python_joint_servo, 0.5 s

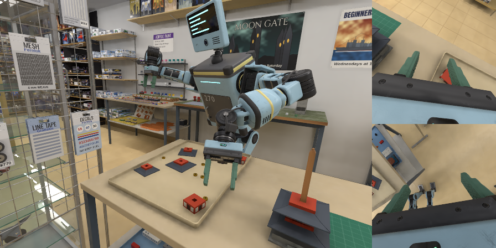R joints 132 60 -77 119 -79 104 -119, 438 -278 314, 17 0 -98, 0 -100 -1, 110. L joints 125 64 -121 91 36 -55 -87, 623 549 101, 60 48 -64, 62 -78 -1, 62. Torso joints 402. Base. Camera 976 865 386, -58 -78 -25, -81 59 3
right.servo_j([2.309, 1.041, -1.344, 2.078, -1.375, 1.810, -2.070])
right.gripper.move(0.110)
left.servo_j([2.175, 1.121, -2.115, 1.585, 0.635, -0.961, -1.513])
left.gripper.move(0.062)
torso.move(0.402)
base.move(0.000, 0.000, 0.000)

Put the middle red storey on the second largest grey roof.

right.servo_j([2.304, 1.042, -1.346, 2.080, -1.378, 1.807, -2.070])
left.servo_j([2.144, 1.102, -2.184, 1.518, 0.622, -0.493, -1.781])
torso.move(0.404)
